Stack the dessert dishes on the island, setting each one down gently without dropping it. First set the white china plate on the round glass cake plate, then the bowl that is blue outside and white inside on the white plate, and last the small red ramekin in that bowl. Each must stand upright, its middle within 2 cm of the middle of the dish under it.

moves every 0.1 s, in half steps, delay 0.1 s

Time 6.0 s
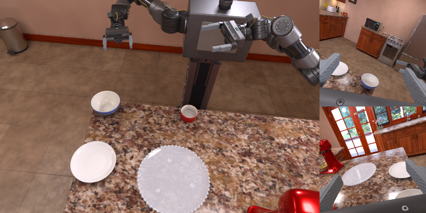C550 R458661469512507401401507489110e464651600 L551623439403507477476488596110e664644421

hold
R500496500 L500496500
R500486500e500486500 L500486500e500486500
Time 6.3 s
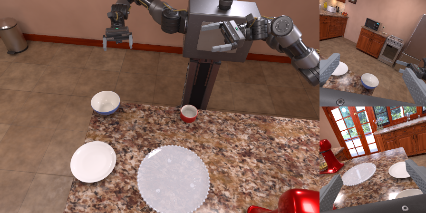C550 R458660469512507401401507489110e464651600 L551623439403507477476488596110e664644421

R500472500e500472500 L500472500e500472500
R502458501e500460500 L502458501e500460500
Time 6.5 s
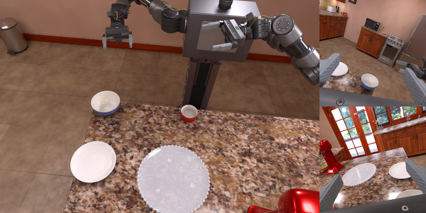C550 R458658469512507401401507489110e464648600 L551620438403507477476488596110e663641421

R502448501e500452500 L502448501e500450500
R502444501e500448500 L502444501e502446501
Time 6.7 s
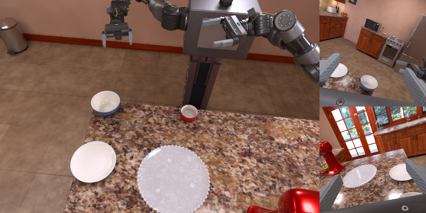C550 R458652469512507401401508489110e464643600 L551615439403507477476488596110e663636421

R500448500e500448500 L500448500e502448501
R500456500e500456500 L501456498e500456500
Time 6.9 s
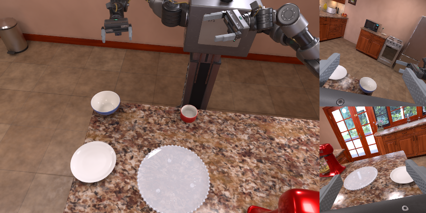C550 R458648469512507401401507489110e464640600 L551611439403507477476488596110e663633421

R500456500e500456500 L501456498e500456500
R500456500e500456500 L500456500e500456500
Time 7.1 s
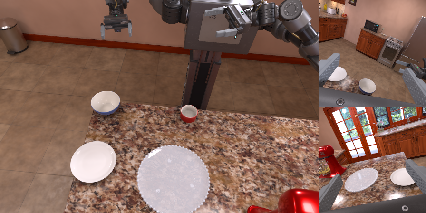C550 R458644469512507401401507489110e464635600 L551606438403507477476488596110e664628421

R500456500e500456500 L500456500e500456500
R500458500e500458500 L502458501e500458500
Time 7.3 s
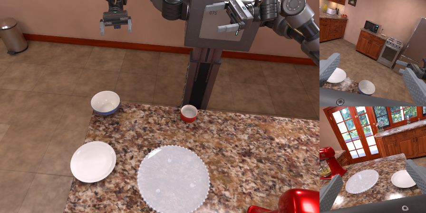C550 R458638469512507401401507489110e464629600 L551601438403507477476488596110e664621421

R500456500e500458500 L502456501e500458500
R500460500e500460500 L500460500e500460500
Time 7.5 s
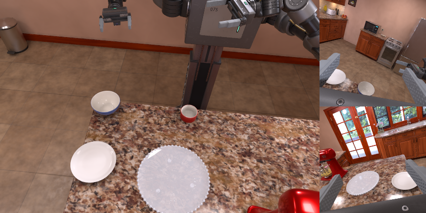C550 R458635469512507401401507489110e464626600 L551597438403507477476488596110e664619421

R500462500e500462500 L500462500e500460500
R500460500e500460500 L500462500e500460500
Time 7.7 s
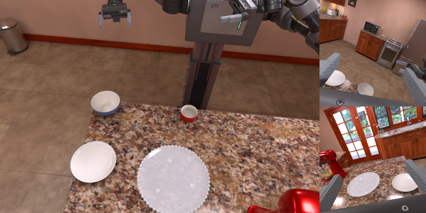C550 R458630469512507401401507489110e464620600 L551592438403507477476488596110e664613421

R502464501e500464500 L500464500e500464500
R503476499e498472499 L500476500e499476497
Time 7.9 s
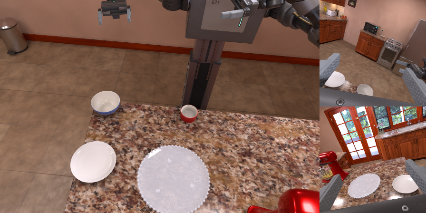C550 R458626469512507401401507489110e464616600 L551588438403507477476488596110e664609421

hold
hold
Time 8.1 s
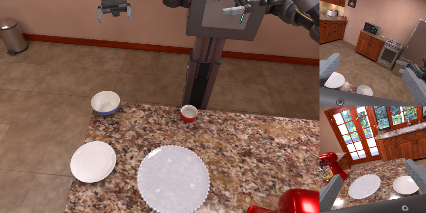C550 R458624469512507401401507489110e464615600 L551587439403507477476488596110e664607421

hold
hold
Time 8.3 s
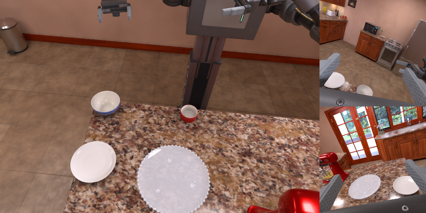C550 R458625469512507401401507489110e464615600 L551587438403507477476488596110e664608420

hold
R490508489503500507495
R481520474506500513485
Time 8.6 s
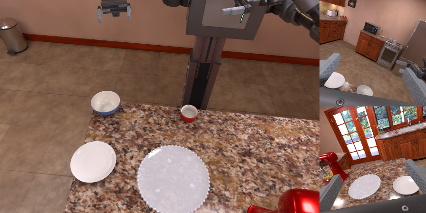C550 R458625469512507401401507489110e463615599 L551587438403507477476488596110e664608421

R467536454511500521500
R457550440515500526488
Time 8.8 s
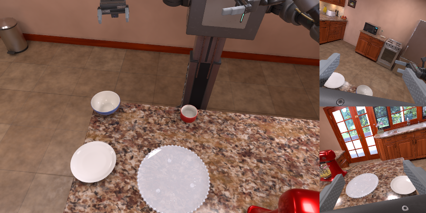C550 R456627466511510401401502489095e458614595 L551587439403507477476488596110e664608421

R452556433517500529500
R454560429518500532490
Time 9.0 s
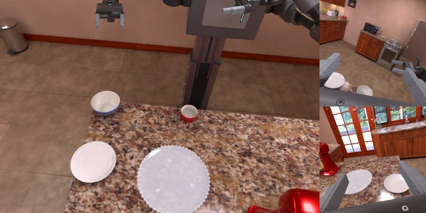C550 R451633459510517402401493488083e451613588 L551587438403507477476488596110e664608421

R459560425518500535500
R463564423518500535489
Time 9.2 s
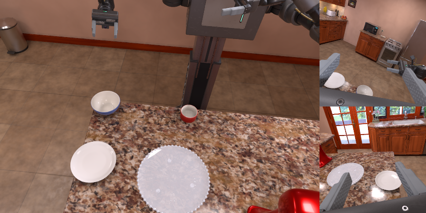C550 R446639452508524403402482487073e444612579 L550587438403507477476488596110e664608421

R468566423517500534500
R470570423518502532489
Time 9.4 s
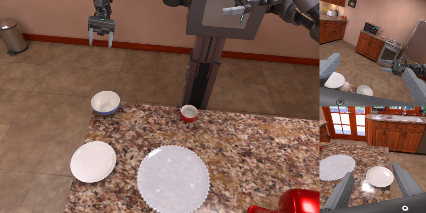C550 R443646444505531405405471485062e438612570 L551587439403507477476488596110e664608421

R474572420519502533500
R479574421518500535489
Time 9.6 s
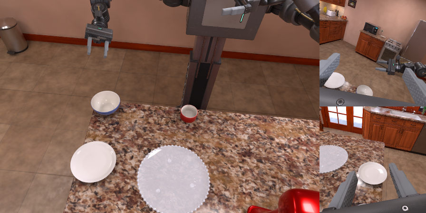C550 R440651438502535406408464484051e436613565 L551587438403507477476488596110e664608421

R486578423517500534500
R492582426516500531490
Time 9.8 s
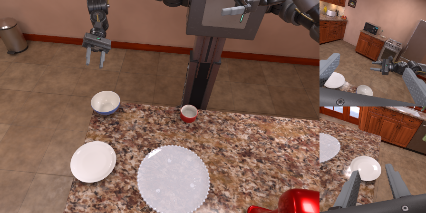C550 R438661427497542409415452480040e430615548 L551587438403507477476488596110e664608421

R498584431516502531500
R502584433518502532493
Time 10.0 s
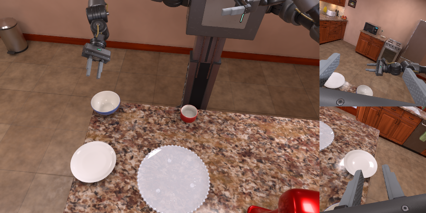C550 R437669420492547412420444477029e428618537 L551587438403507477476488596110e664608421

R507586436518500532500
R511588436516500531500
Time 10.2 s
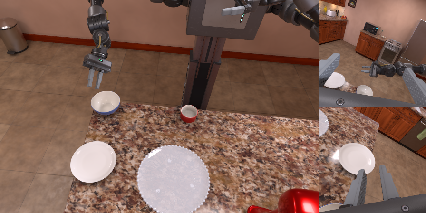C550 R437678413486551415427437474022e427621527 L551587438403507477476488596110e664608421

R515592441516500531500
R520592444516502531500
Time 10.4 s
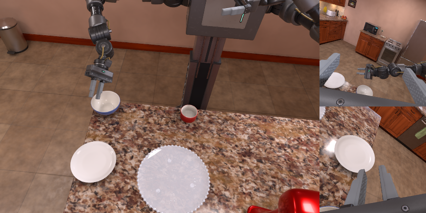C550 R438687407481554418435431470022e428626516 L551587438403507477476488596110e664608421

R523590448516502531500
R528590451515500528500e529544396
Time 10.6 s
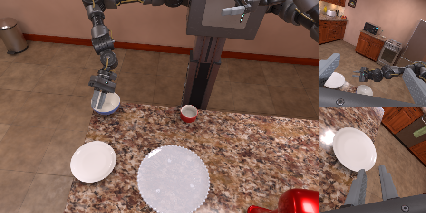C550 R440697401475556421442426466022e430631506 L551587438403507477476488596110e664608421

R530592455515500528500e535546402
R534588457514500530500
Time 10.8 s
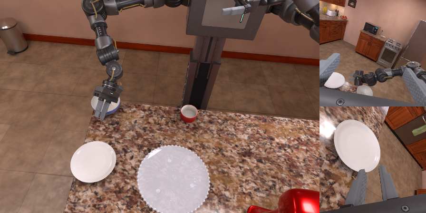C550 R443706396469557424450422461022e433636495 L551587438403507477476488596110e664608421

R534588465515500528500
R532576468513500525500
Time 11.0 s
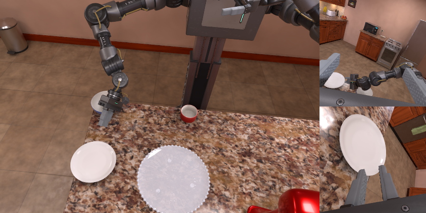C550 R447715391463558427459420457022e438641487 L551587438403507477476488596110e664608421

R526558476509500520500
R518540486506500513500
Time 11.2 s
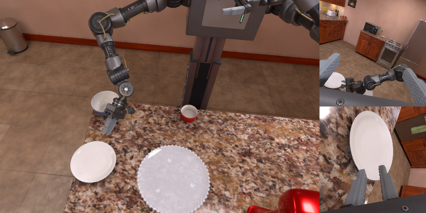C550 R450723388459558429466418454022e443646480 L551587438403507477476488596110e664608421

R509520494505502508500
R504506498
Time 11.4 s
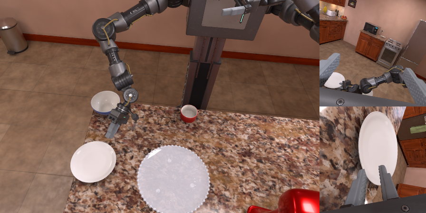C550 R451727387456557431469418452022e445648478 L551587438403507477476488596110e664608421

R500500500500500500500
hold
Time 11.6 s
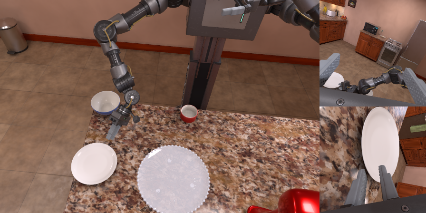C550 R451727387455557431469418452022e445648478 L551587438403507477476488596110e664608421

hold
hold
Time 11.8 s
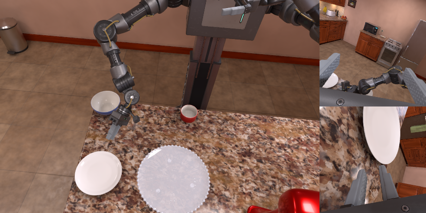C550 R451727387456557431469418452022e445648478 L551587438403507477476488596110e664608421

R510498485
R518498467
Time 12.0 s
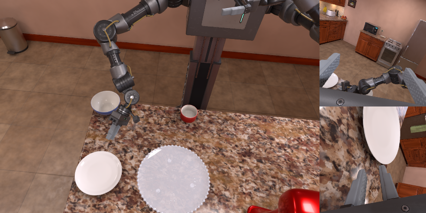C550 R451727386456557431469418452022e445648477 L551587438403507477476488596110e664608421

R529500450
R530500444
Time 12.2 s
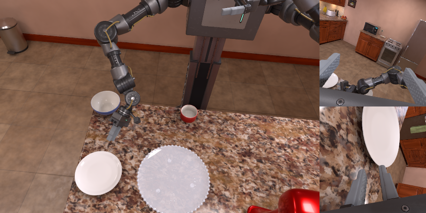C550 R454727382456557431469418452022e448649473 L551587439403507477476488596110e664608421

R528500447
R522500462
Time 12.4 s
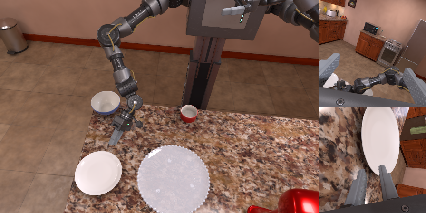C550 R457727376456557431469418452022e452651469 L551587438403507477476488596110e664608421

R513500480
hold
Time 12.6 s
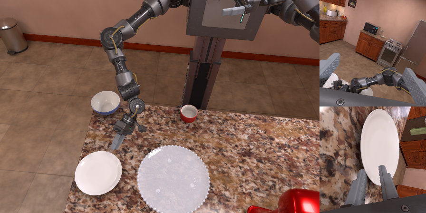C550 R459727373456557431469418452022e454651467 L551587438403507477476488596110e664608421

hold
hold
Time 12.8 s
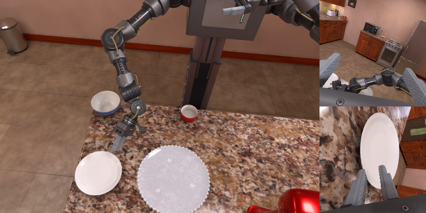C550 R459727372456557431469418452022e454651467 L551587438403507477476488596110e664608421

hold
R500502500
